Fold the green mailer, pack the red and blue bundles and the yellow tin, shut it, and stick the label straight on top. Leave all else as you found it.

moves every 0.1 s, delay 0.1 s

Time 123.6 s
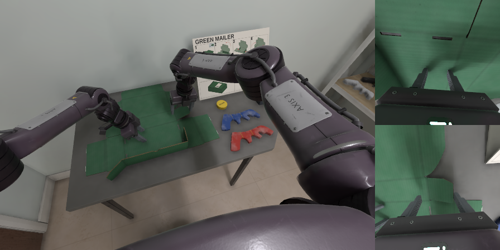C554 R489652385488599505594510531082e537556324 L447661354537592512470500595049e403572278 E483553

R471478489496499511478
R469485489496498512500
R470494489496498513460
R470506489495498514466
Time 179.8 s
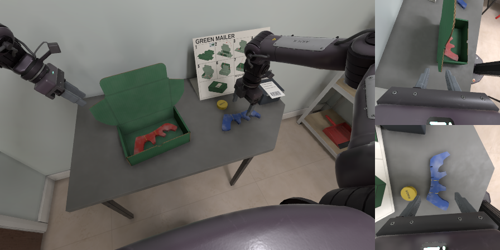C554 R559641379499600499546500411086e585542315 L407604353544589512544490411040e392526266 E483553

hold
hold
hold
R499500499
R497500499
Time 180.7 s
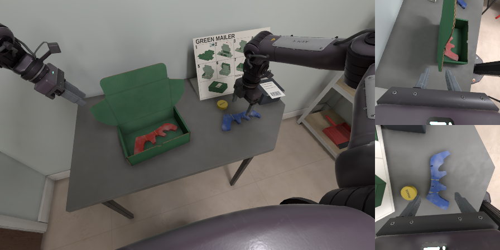C554 R558641379500600499546500411086e585542315 L407604353544589512544490411040e392526266 E483553

R501509498500508500497
R501518498500516500497
R501522498500519499500
R502523498501518499500
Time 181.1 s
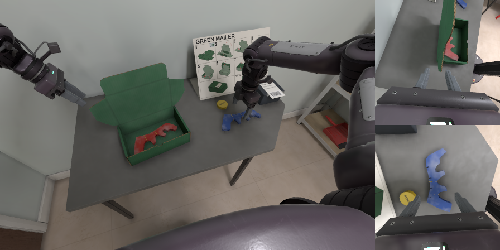C554 R558648379500600499528499404086e584546316 L407604353544589512544490411040e392526266 E483553

R501527498501511500500
R501529498
R499524499
R499515499
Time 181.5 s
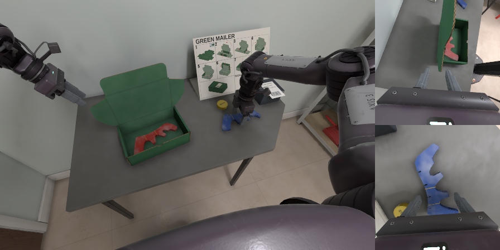C554 R558660378500600499519499402083e581553317 L407604353544589512544490411040e392526266 E483553

hold
R500500498
hold
R500499499500500500461
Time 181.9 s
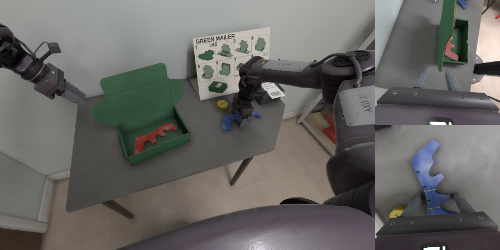C554 R559662378500600500519500402083e581554317 L407604353544589512544490411040e392526266 E483553

hold
hold
hold
hold
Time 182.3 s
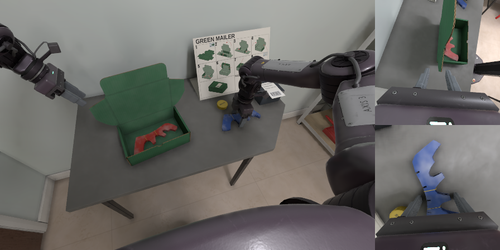C554 R559662378500600499519499402067e581554317 L407604353544589512544490411040e392526266 E483553

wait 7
R500498498
hold
hold
hold
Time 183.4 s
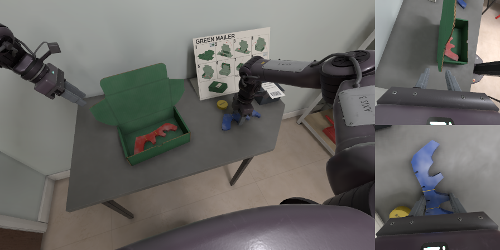C554 R559662378500600500519500402058e581554317 L407604353544589512544490411040e392526266 E483553

R499478499
R496459498
R484457493500499500500e502477499
R469466488500497500500
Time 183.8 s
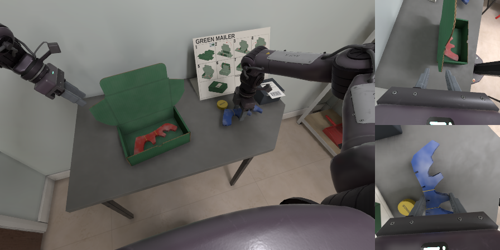C554 R555649378500600500520500402058e584547315 L407604353544589512544490411040e392526266 E483553

R453475485500496500500
R441482482499495500500
R437485481499495500500
R436485481500495500500e467495512
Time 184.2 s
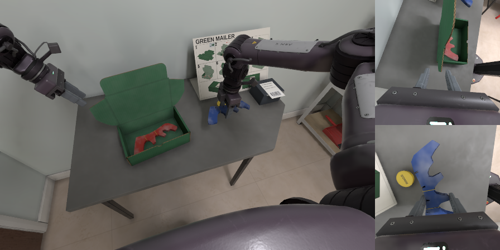C554 R532640371500600499526500404058e578543318 L407604353544589512544490411040e392527266 E483553

R437485480500495500500e464493511
R437485480500495500500e460494510
R439489481500495500500e455498509
R440493482500495500500e453501507
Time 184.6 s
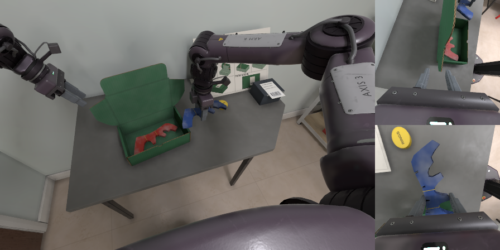C554 R504635363500600500534500406058e562541323 L407604353544589512544490411040e393527266 E483553

R442497482500496501500e453503504
R444500483500496501500
R446502483500496500500
R446502482500496500500e447501493
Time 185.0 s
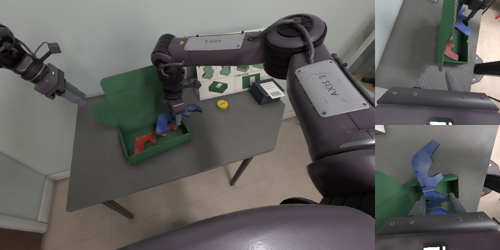C554 R482634356500600499539499408058e547541323 L407604353544589512544490411040e393526266 E483553

R445502483500496501500e444500488
R449501485501496501500e448503485
R470501489e467505489
R492500496e486505495
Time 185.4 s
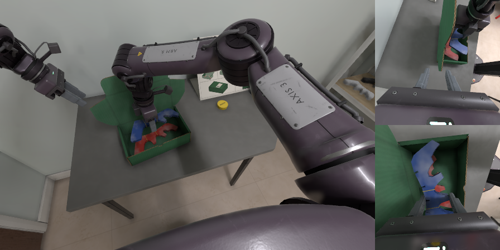C554 R459636349500600500544500410058e523542318 L408604353545589512544490411040e394526266 E483553

hold
hold
hold
hold
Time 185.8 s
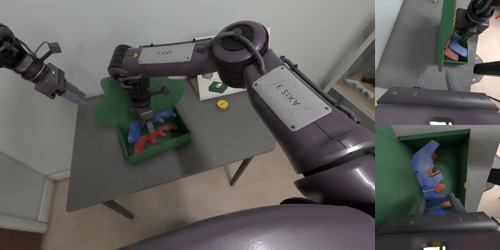C554 R458636349500600500544500410058e522542318 L408604353544589512544490411040e393526266 E483553

R502499498
hold
R503499500500500500500
R503499500
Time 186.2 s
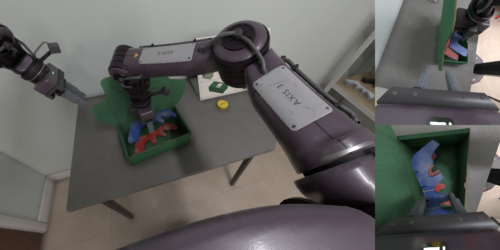C554 R459636350500600500544500410058e523542318 L407604353544589512544490411040e393526266 E483553

hold
hold
R501510499
R500521500
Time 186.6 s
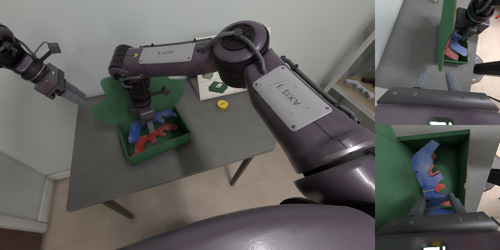C554 R459637350500600500544500410058e522543318 L407604353544589512544490411040e393526266 E483553

R500528499
R500531499
R502531499
R502528499
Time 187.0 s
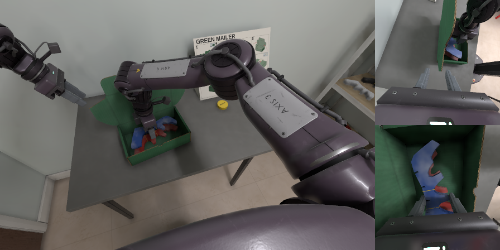C554 R458651350500600499544499410058e519552317 L408604353544589512544490411040e393526266 E483553

R501520499
R502513498500500500517
R502505499
hold
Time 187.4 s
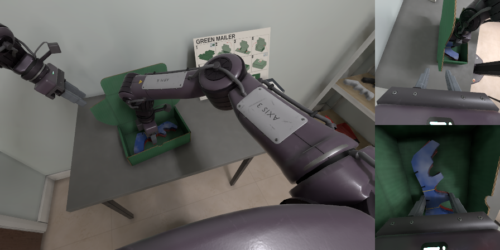C554 R458658350500600499544499410058e518556316 L408604353544589512544490411040e393526266 E483553

hold
hold
hold
hold
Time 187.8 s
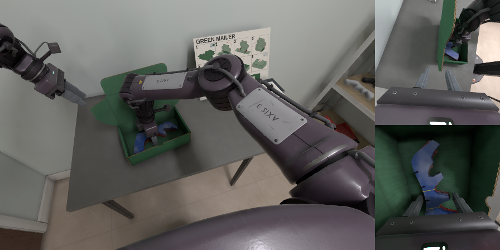C554 R458658350500600499544499410075e518556316 L408604353544589512544490411040e393526266 E483553

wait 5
R503475498
R505452498501499500506
R513450502502496500500e516466506
R525462507503490499500
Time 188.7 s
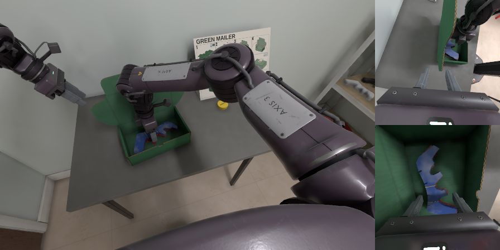C554 R459645350500600501546501411075e524546319 L408604353544589512544490411040e393526266 E483553

R541476516506482498500
R555488522508476497500
R561493524508474497500
R561493524509473498500e549481501
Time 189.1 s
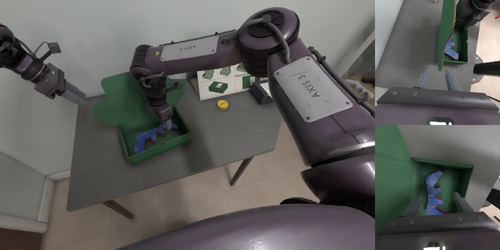C554 R475636357502600509566506425081e537537322 L408604353544589512544490411040e393526266 E483553

R560495525510472497500
R558496526511470497500e552498496
R556499528512466497500e562513493
R555502530513463497500e565523488
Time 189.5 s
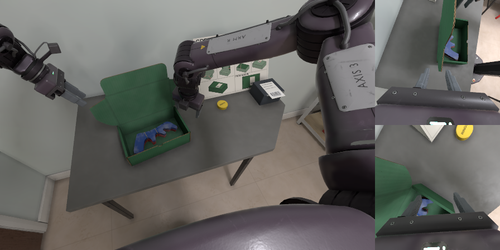C554 R504634370497596526594512468081e569533320 L407604353544589512544490411040e393527266 E483553

R555506531513463496500e559524483
R554509532513464496500
R550514530511470496500e537522482
R547517528509476497500e526524486
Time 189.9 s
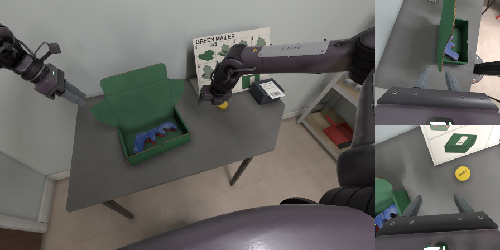C554 R524637382485591538598509517081e587540313 L407604353544589512544490411040e392527266 E483553

R547521527507479498500e516524491
R543520526507481498500e509520495
R526512515505488499500
R508503503
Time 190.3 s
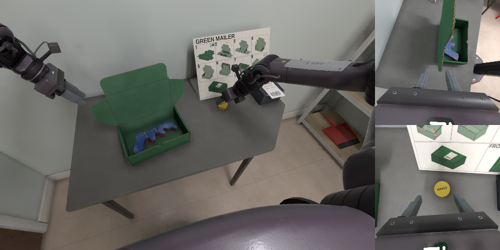C554 R546647396475587542586501550081e597550307 L407604353544589512544490411040e392527266 E483553

hold
R498498498
R498500500
R496509503
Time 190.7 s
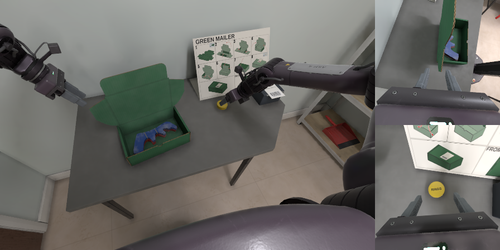C554 R547647396474587543585500552081e597550308 L407604353544589512544490411040e392527266 E483553

R492518507
R491525510
R490526512
R493520508
